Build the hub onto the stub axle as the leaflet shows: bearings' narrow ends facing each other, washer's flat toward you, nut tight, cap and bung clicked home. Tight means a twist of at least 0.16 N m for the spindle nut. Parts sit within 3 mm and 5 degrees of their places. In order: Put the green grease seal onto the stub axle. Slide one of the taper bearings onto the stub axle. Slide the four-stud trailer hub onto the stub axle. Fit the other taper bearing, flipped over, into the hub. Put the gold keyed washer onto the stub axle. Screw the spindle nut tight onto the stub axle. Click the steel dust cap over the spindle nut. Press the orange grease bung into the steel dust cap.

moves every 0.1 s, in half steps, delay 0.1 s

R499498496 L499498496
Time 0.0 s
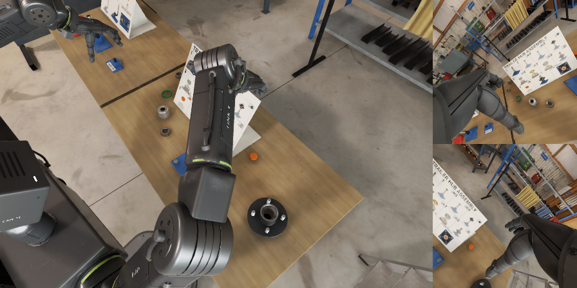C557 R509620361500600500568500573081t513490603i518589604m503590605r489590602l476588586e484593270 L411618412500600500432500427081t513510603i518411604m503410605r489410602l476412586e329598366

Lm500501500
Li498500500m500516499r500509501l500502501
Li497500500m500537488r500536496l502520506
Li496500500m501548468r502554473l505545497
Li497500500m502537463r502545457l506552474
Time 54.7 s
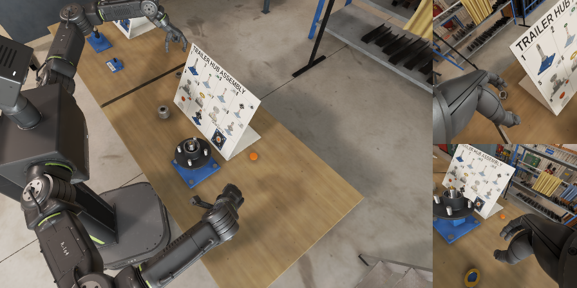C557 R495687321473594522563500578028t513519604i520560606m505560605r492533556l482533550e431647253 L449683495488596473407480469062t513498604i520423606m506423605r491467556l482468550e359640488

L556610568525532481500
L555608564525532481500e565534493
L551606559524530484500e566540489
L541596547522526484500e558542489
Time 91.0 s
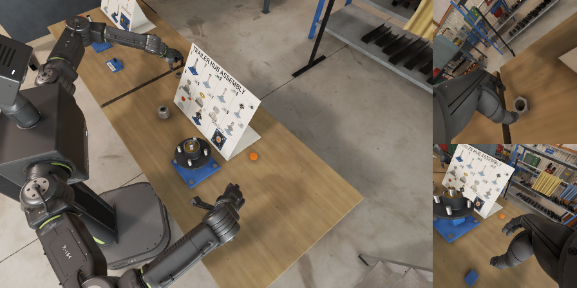C557 R495687321473594522563500578054t513506605i520573605m506573605r492534555l482533550e431653253 L441716508500600500434500425035t513493604i513429605m505463562r492466556l482467551e351652490

L499520498
L499540496
L499554496498500501500
L497554497
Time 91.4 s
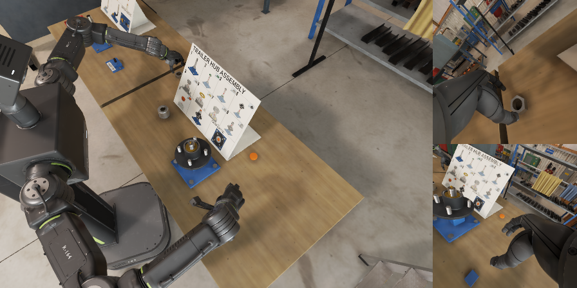C557 R495687321473594522563500578054t513506605i520573605m506573605r492534555l482533550e431653253 L441721507500600500434500425035t513493604i513429605m505463562r492466556l482467551e353653490

L497546499498498501500
L497534499
L497520499
hold
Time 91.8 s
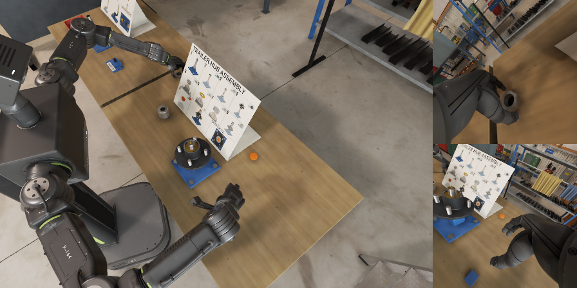C557 R495687321473594522563500578054t513506605i520573605m506573605r492534555l482533550e431653253 L441727507500600499435499424035t513493604i513429605m505463562r492466556l482467551e355655490

hold
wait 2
Lt500495500i500505500
hold
Li500505500
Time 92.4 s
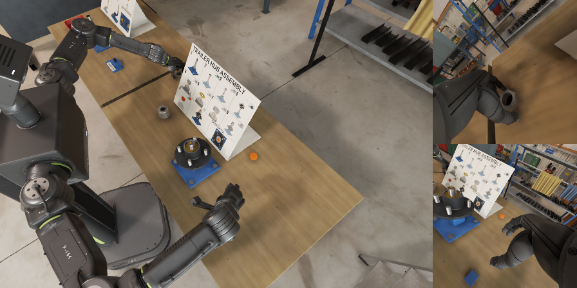C557 R495687321473594522563500578054t513506605i520573605m506573605r492534555l482533550e431653253 L441728507500600499435499424032t513491605i513431605m505463562r492466556l482467551e355655490

Lt500496500i500505500
Lt500496500i500505500
Lt500496500i500505500
Lt500496500i500505500
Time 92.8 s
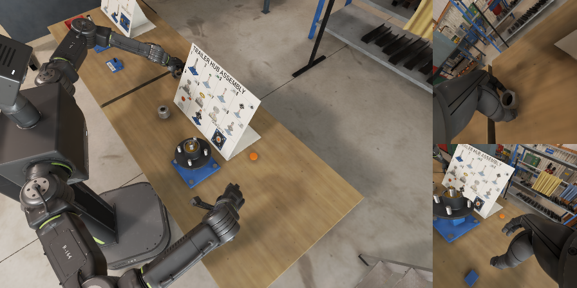C557 R495687321473594522563500578054t513506605i520573605m506573605r492534555l482533550e431653253 L441728507500600499435499424024t513486605i513437605m505463562r492466556l482467551e355655490

Lt500496500i500505500
Lt500499500i500501500
Lt500492498i501508498m500500499r500500499l500500499
Lt501484497i502516496m500500497r500500497l501500498
Lt502479495i503521494
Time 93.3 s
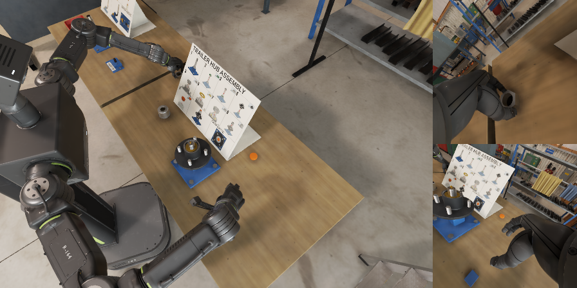C557 R495687321473594522563500578054t513506605i520573605m506573605r492534555l482533550e431653253 L441728507500600499435499424020t513484604i513439605m505463562r492466555l482467550e355655490

L500490500m500500497l501500498
L500476500t502478494i503521493m500500497r500500498l501500498
L497456492500502500500r500500498
L495438478500504500500m500500497r500500498l500500498
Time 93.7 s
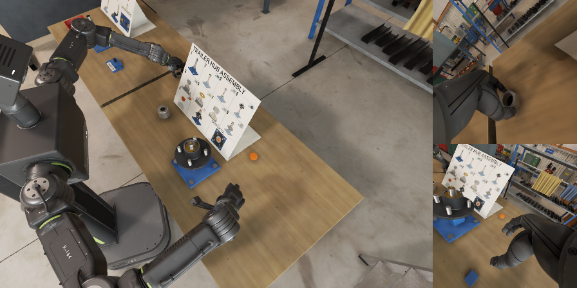C557 R495687321473594522563500578054t513506605i520573605m506573605r492534555l482533550e431653253 L441726507500600499435499424019t513483604i514440605m505463558r492466552l483467547e354654490

L492426456502510499500r500500498l500500498
L488422432500514500500
L486420408500518500500m500500498r500500498l500500498
L483422392500520500500
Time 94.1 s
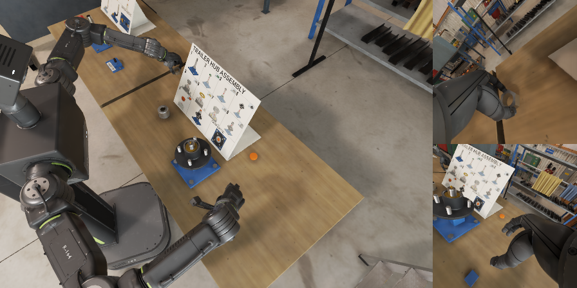C557 R495687321473594522563500578054t513506605i520573605m506573605r492534555l482533550e431653253 L440716501500600500432500427019t513483604i514440605m505463556r492466550l483467546e350653490

L482424382500522500500
L481424380498522501500t503479494m500499498r500499499l500499499
L482426377499522503500
L482426377499522503500e515478499
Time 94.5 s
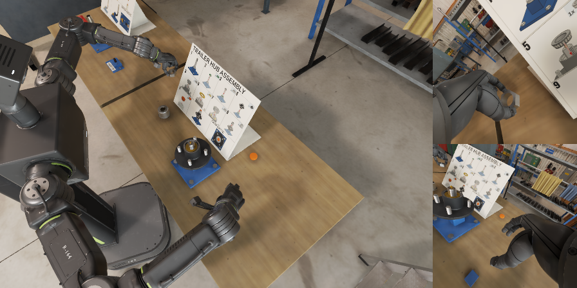C557 R495687321473594522563500578054t513506605i520573605m506573605r492534555l482533550e431653253 L437702481500600500423500437019t513483604i514440605m505463553r492466549l482467544e346651490

L482426375499522503500i501521494r499499499l500499499e527470499
L480426376498522501500
L482426375498524501500e541452497
L482426375498524501500e549428490
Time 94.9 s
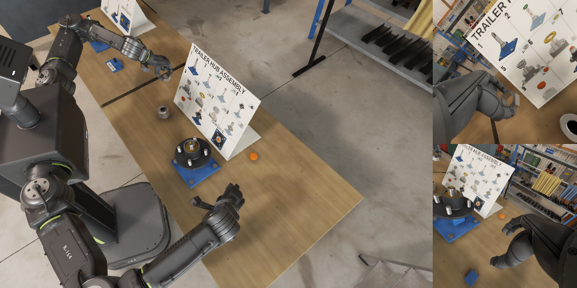C557 R495687321473594522563500578054t513506605i520573605m506573605r492534555l482533550e431653253 L434690460500600500415500447019t514483604i513440605m505462553r491465548l482465543e351646490

L489430373498524501500r500499499e563406481
L498438372501522502500e574386469
L511448370501522502500e585368451
L526460369501522502500e594368433
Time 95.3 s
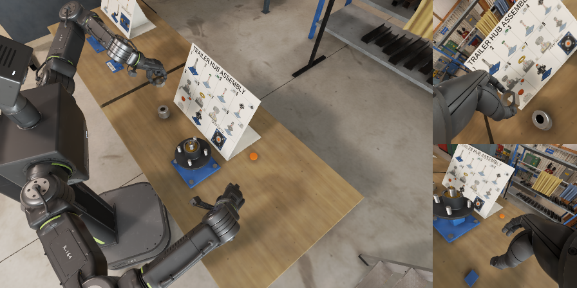C557 R495687321473594522563500578054t513506605i520573605m506573605r492534555l482533550e431653253 L433680442500600500410500457019t514483604i513440605m505462553r491464547l482465543e359635487

L541470370498522501500e603386422
L555482372498522501500e611416417
L565490373497522499500e616440413
L570498375497522499500e614460412
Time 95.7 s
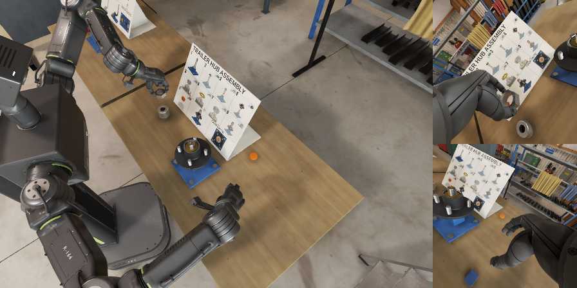C557 R495687320473594522563500578054t513506605i520573605m506573605r492534555l482533550e431653253 L440674418499600501405500470019t514483604i513440605m505462553r491464547l482465543e380613472

L572500375497522499500e609474409
R496498501 L572502375497522499500e602486407
L573502377497522499500e595496405
L572502379497522499500e587504406
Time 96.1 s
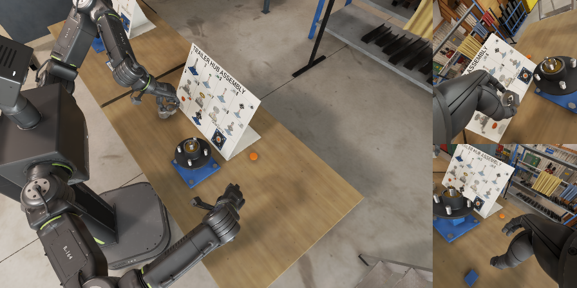C557 R495687320473594522563500578054t513506605i520573605m506573605r492534555l482533550e431653253 L453674398499600501402499482019t514483604i513440605m505462553r491464547l482465543e397609456

L568504387497520499500e578512411
L561506398497520499500t500479494e566516419
L549514418497516497500e555526437
L534524442497514497500e546534460
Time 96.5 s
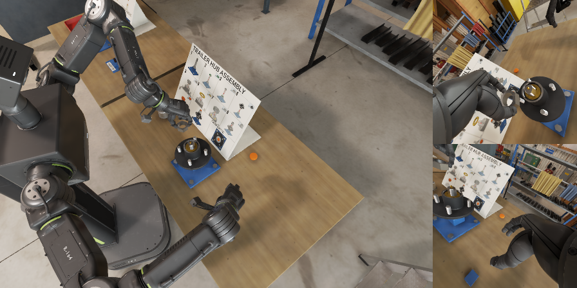C557 R495687320473594522563500578054t513506605i520573605m506573605r492534555l482533550e431653253 L464675379498600501400498493019t514483604i513440605m505462553r491464547l482465543e409611443

L518528466
L508520485497506499500
hold
hold
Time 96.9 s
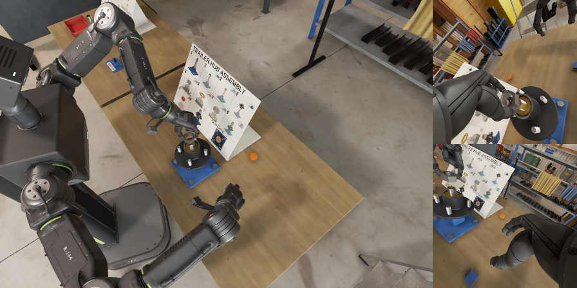C557 R495687320473594522563500578054t513506605i520573605m506573605r492534555l482533550e431653253 L468679374499600500400499499019t513483604i512440605m505462553r491464547l482465543e413614440

hold
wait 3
L497498503
hold
hold
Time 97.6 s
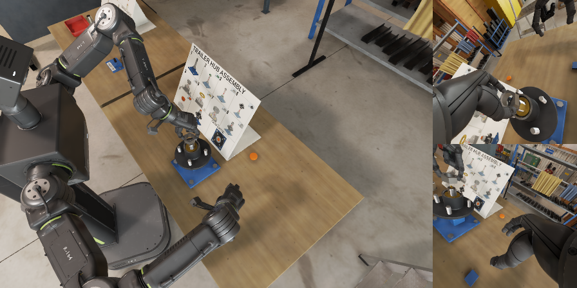C557 R495687320473594522563500578054t513506605i520573605m506573605r492534555l482533550e431653253 L468679373499600500400499499019t513483604i512440605m505462553r491464547l482465543e413614440

hold
L499504503
L499510504
L499522504
L497530503
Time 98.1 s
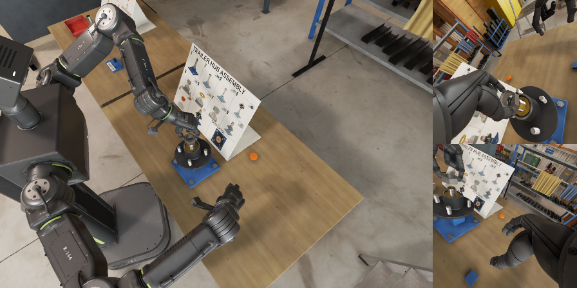C557 R495687320473594522563500578054t513506605i520573605m506573605r492534555l482533550e431653253 L468681374499600499400499499019t513483604i512440605m505462553r491464547l482465543e413615441

L496538501
L496538501
L498532501
L499526503
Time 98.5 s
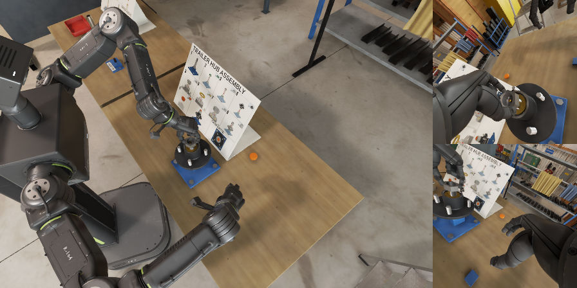C557 R495687320473594522563500578054t513506605i520573605m506573605r492534555l482533550e431653253 L468687374499600500400499499019t513483604i512440605m505462553r491464547l482465543e415618440

hold
hold
hold
hold
L498502501500544500500e492510528
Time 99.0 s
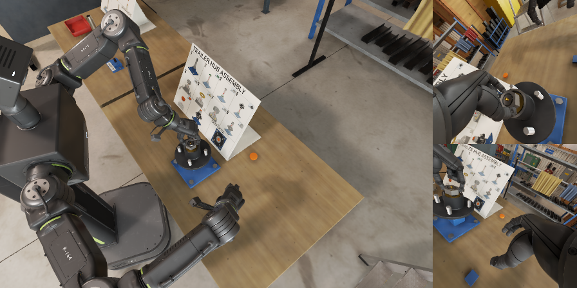C557 R495687320473594522563500578054t513506605i520573605m506573605r492534555l482533550e431653253 L468689374500600500400500499020t513483604i513441605m505462553r491464547l482465543e416619440

L496502501500588500500
L496502501500622500500
L497502503499632498500
L499502503497634499500
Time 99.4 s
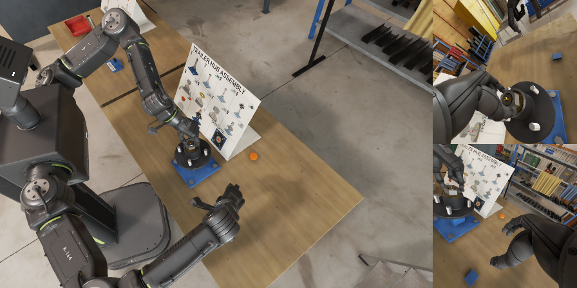C557 R495687320473594522563500578054t513506605i520573605m506573605r492534555l482533550e431653253 L468689374498600501410498544019t513483604i512440605m505462553r491464547l482465543e413624450

L499500503497632499500
L499500503496600499500t500480495i504522493
L497500503496560499500
L496502501
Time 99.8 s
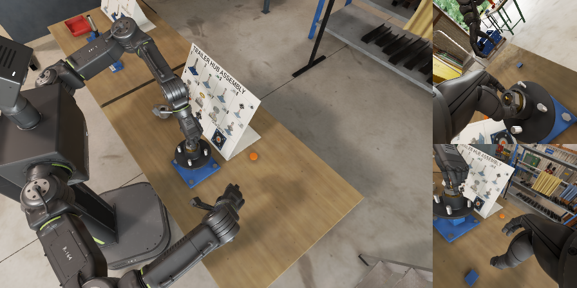C557 R495687320473594522563500578054t513506605i520573605m506573605r492534555l482533550e431653253 L468689374499600501457499590019t514483604i513440606m505462553r491464547l482465543e415638454

hold
hold
hold
Lt501487498i500513497
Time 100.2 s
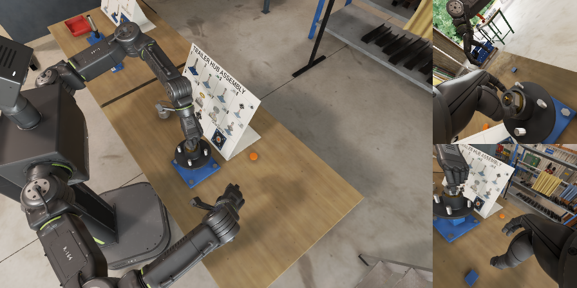C557 R495687320473594522563500578054t513506605i520573605m506573605r492534555l482533550e431653253 L468689374500600500463500593019t512483604i515440606m505462553r491464547l482465543e415639454

L497504503t500498500i500502500
Lt500501500i500499500
Lt501501500i501499500
Lt500502500i500499500
Lt500503500i500499500
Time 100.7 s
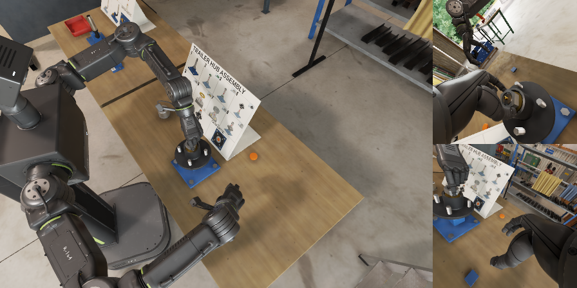C557 R495687320473594522563500578054t513506605i520573605m506573605r492534555l482533550e431653253 L468690374499600500463500593022t512484604i515437606m505462553r491464547l482465543e415639454

Lt500507500i500493500m500501503r500500501l500500501
L493498504t500507500i499491499m500501506r500501503l500501503
L478496516499496498500i499493499m500502506r500503504l501502504
L461494530501494497500i498497500m500501506r500501505l501501505e471478533
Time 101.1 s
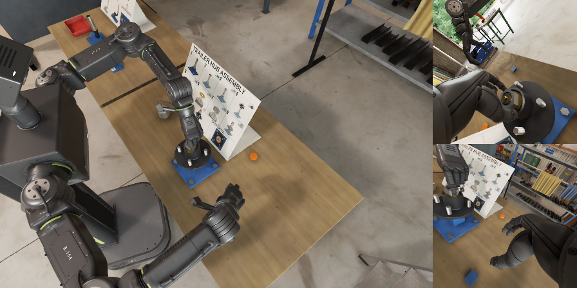C557 R495687320473594522563500578054t513506605i520573605m506573605r492534555l482533550e431653253 L468690374499600500463500593031t512491604i514430605m506463557r492465549l482466545e415639455

L453494530501492497500i499500500m500500504l500500503
L457496523500492500500m500499503r500500503l500500502
L466498520501492502500i500509500l500500501
L478498522500490500500i500511500r500500502l500500501
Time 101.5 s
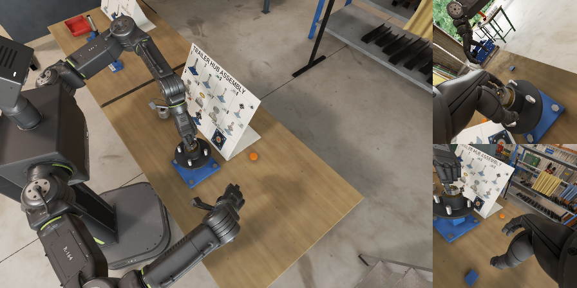C557 R495687320473594522563500578054t513506605i520573605m506573605r492534555l482533550e431653253 L462689377501600500460500591037t512492604i513421605m505464561r492466553l482467548e411636460

L490498527500490500500i499512500r500500502l500500501
L501498529500490500500i499511500
L513498527500490500500i498509500
L523500526500490500500
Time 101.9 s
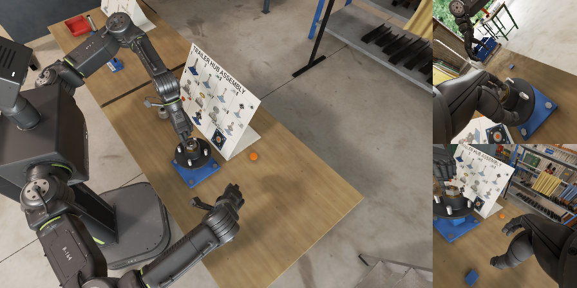C557 R495686320473594522563500578054t513506605i520573605m506573605r492534555l482533550e431653253 L459689381500600500455500589032t512492604i515434605m505463562r492466555l482467549e407635463

L528500520500490500500i497499500
L530500515500490500500i497495501
L530500507500490500500i497492501
L527500497500490500500i498490501
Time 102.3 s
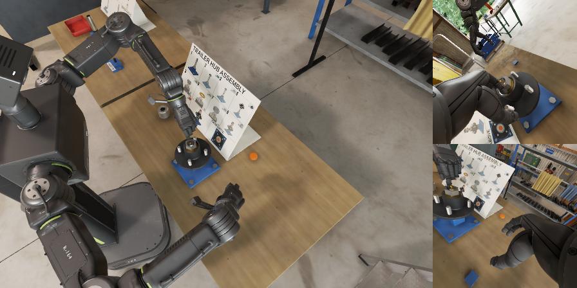C557 R495687321473594522563500578054t513506605i520573605m506573605r492534555l482533550e431653253 L464689385500600500450500587029t512492604i512439605m506463562r492466556l482467550e407636463

L522500489500490500500i499490500
L515500482500490500500i499489499
L504500475500490500500i500489499
L494500470500492500500i501491499
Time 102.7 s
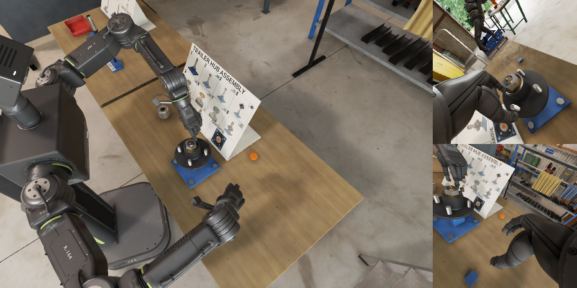C557 R495687321473594522563500578054t513506605i520573605m506573605r492534555l482533550e431653253 L467689384500600500446500584032t512492604i511433605m506463562r492466556l482467550e409635461

L484500470500492500500e508478480
L475500470500492500500i502497500
L468498473500492500500i503500501
L463498478500492500500i504504501
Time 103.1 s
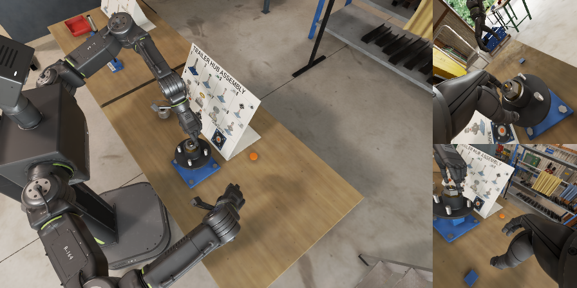C557 R496687320473594522563500578054t513506605i520573605m506573605r492534555l482533550e431653253 L466690379500600500440500580038t512492604i510420604m506463562r492466556l482467550e410631458

L461498485499492498500i504508502
L463500496500492500500i503512501
L468500504500492500500i502514501
L475500513500490500500i500515501
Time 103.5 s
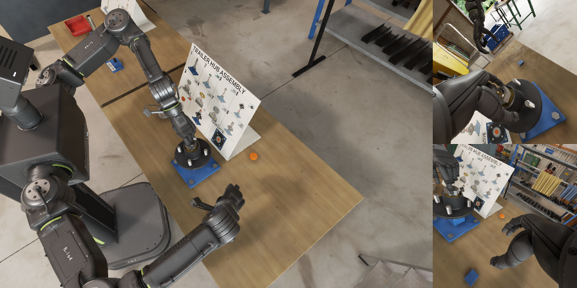C557 R495687320473594522563500578054t513506605i520573605m506573605r492534555l482533550e431653253 L460689376500600500437500577038t512492604i514421605m506463562r492466556l482467550e409628458

L484500520500490500500i500514500
L494498525500490500500
L504500530500490500500i499507500
L515500531500490500500i498503500
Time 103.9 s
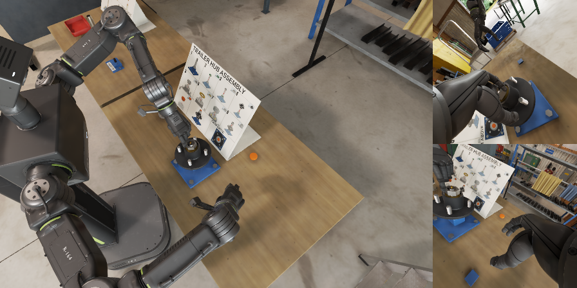C557 R495687320473594522563500578054t513506605i520573605m506573605r492534555l482533550e431653253 L458689379500600500433500574031t512492604i516435605m506463562r492466556l482467550e407627461

L520500527500490500500i497499500
L527500523500490500500i497495500
L528500514500490500500i497492500
L528500508500490500500i497489500
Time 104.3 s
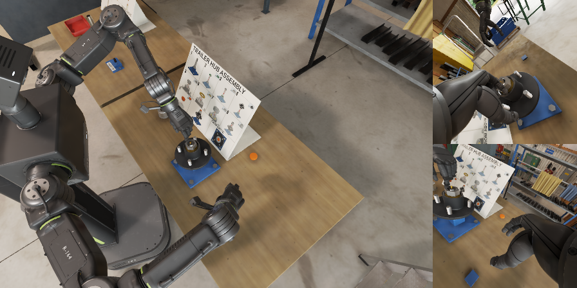C557 R495687321473594522563500578054t513506605i520573605m506573605r492534555l482533550e431653253 L461689383500600500429500570028t512492604i514440605m506463562r492466556l482467550e406628462

L524500496502490499500i498488500e513494483
L519500487502490499500i499487500e516490478
L510500478502492499500i500488500e516488473
L501500472500492500500
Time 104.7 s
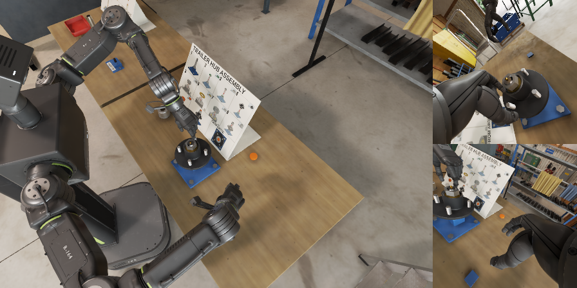C557 R495687321473594522563500578054t513506605i520573605m506573605r492534555l482533550e431653253 L465690384500600500425500567032t512492604i511433605m506463562r492466556l482467550e407628460

L493500466500492500500i501493500
L484498465500490500500i502497500
L476498466500492500500i503500501
L471498470499492498500i504504501
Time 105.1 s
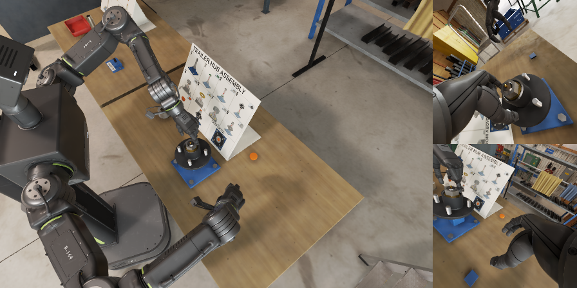C557 R496687320473594522563500578054t513506605i520573605m506573605r492534555l482533550e431653253 L465690378500600501421499562038t512492604i510420604m506463562r492466556l482467550e410625455

L467498477499492498500i504508501
L466500486499492498500i503511501
L468500498500492500500i501513501
L473500507498492501500i500513501
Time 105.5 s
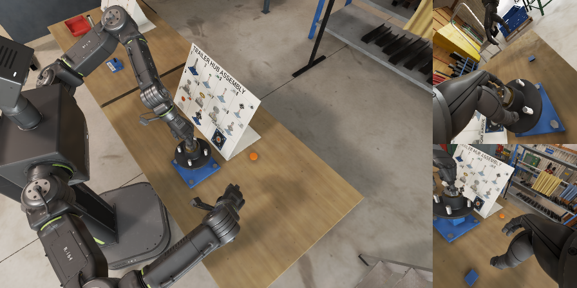C557 R495687320473594522563500578054t513506605i520573605m506573605r492534555l482533550e431653253 L461690374501600501419500559038t512492604i514420605m506463562r492466556l482467550e410624454

L480500517500490500500i500514501
L487500523500490500500e489492510
L497500530500490500500i499509499
L505500534501490502500i498504499
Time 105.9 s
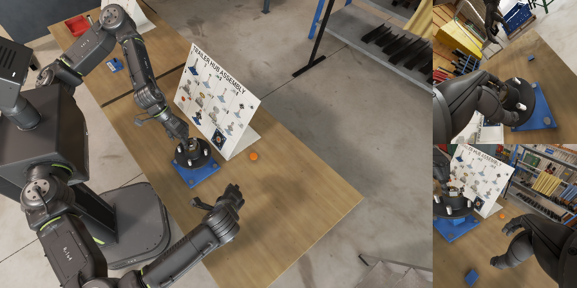C557 R495687320473594522563500578054t513506605i520573605m506573605r492534555l482533550e431653253 L457690376501600500416500555032t512492604i516433606m506463562r492466556l482467550e409623455

L513500534501490502500i498500499
L518500530500490500500i498495500
L515500520500492500500i497492501
Li496490501
